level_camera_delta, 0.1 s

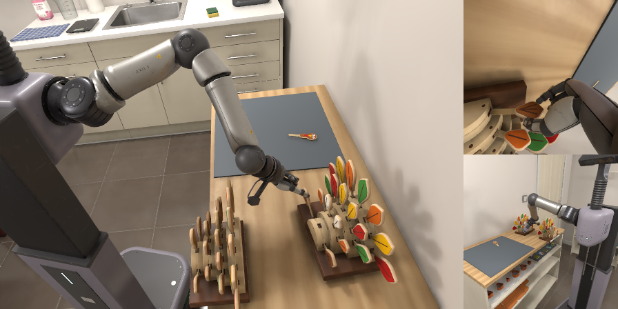R 121 646 542, 84 46 -29, -11 65 75, 19, tips 13 18 104, 13 61 105, 6 37 56, -9 35 49. Base. Camera 712, -7 67 74, 99 11 0

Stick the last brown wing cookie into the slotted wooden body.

R501502496500500500485t500505499i501495499m500500499r500500500 B500500500
